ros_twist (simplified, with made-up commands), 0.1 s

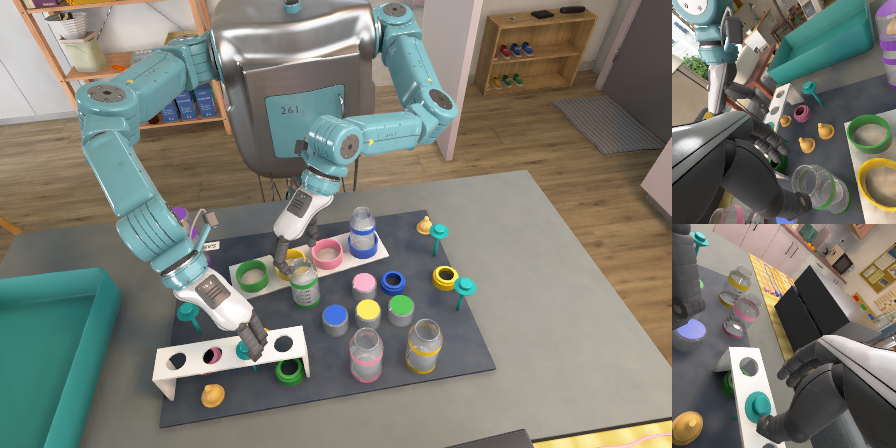R 701 -227 145, 0 0 -100, 81 58 0, 51, tips 15 14 124, 21 79 125, 4 80 125. L 570 -107 158, -1 0 -100, -59 81 1, 53, tips 15 -13 124, 21 -81 126, 4 -81 125. Base. Camera 1061 -136 734, -68 14 -72, 25 97 -5

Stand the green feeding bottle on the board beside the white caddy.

right_twist: {linear: {x: 0.000, y: 0.000, z: 0.000}, angular: {x: 0.00, y: 0.00, z: 0.00}}
right_gripper: {position: 0.051}
right_thumb: {thumb_x: 0.000, thumb_y: 0.000, thumb_z: 0.000}
right_index: {index_x: 0.000, index_y: 0.000, index_z: 0.000}
right_middle: {middle_x: 0.000, middle_y: 0.000, middle_z: 0.000}
left_twist: {linear: {x: 0.002, y: 0.000, z: -0.005}, angular: {x: 0.00, y: 0.00, z: 0.00}}
left_gripper: {position: 0.053}
left_thumb: {thumb_x: 0.000, thumb_y: 0.000, thumb_z: 0.000}
left_index: {index_x: 0.000, index_y: 0.000, index_z: 0.000}
left_middle: {middle_x: 0.000, middle_y: 0.000, middle_z: 0.000}
cmd_vel: {linear: {x: 0.000, y: 0.000}, angular: {z: 0.00}}
